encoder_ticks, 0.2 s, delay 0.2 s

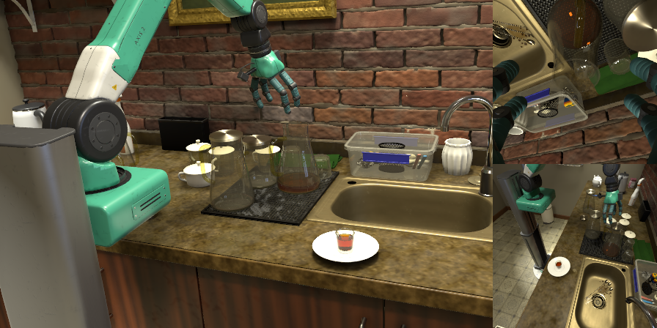R joints 12 37 88 -7 38 -71, 649 -149 281, 28 -14 -95, 45 89 0, 95, tips 19 -55 147, 18 55 147, -18 55 147, -18 -55 147. Torso joints 931. Camera -675 -690 608, 85 42 -33, 42 -91 -8
2189,2468,3044,1967,2483,1242,95,19,-55,147,18,55,147,-18,55,147,-18,-55,147,931

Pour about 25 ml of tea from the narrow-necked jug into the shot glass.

2184,2435,3070,1966,2491,1247,95,19,-55,147,18,55,147,-18,55,147,-18,-55,147,931
